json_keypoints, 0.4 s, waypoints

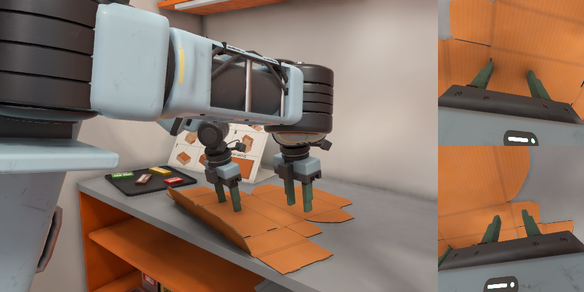R 654 -103 52, 15 -3 -99, -18 -98 1, 45. L 604 89 17, 22 -6 -97, -24 -97 0, 71. Base. Camera -49 -559 361, 67 71 -20, 73 -69 -1
{"right": {"points": [636.7, -98.6, 171.0, 660.2, -70.7, 52.1, 648.5, -134.6, 52.6]}, "left": {"points": [577.0, 96.1, 133.4, 592.8, 45.4, 16.6, 614.2, 133.5, 16.5]}, "base": [0.0, 0.0, 0.000]}

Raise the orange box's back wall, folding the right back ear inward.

{"right": {"points": [638.3, -99.1, 169.3, 661.2, -73.4, 50.4, 650.4, -132.9, 50.9]}, "left": {"points": [576.6, 98.7, 120.3, 590.9, 47.8, 3.3, 613.0, 136.1, 3.0]}}
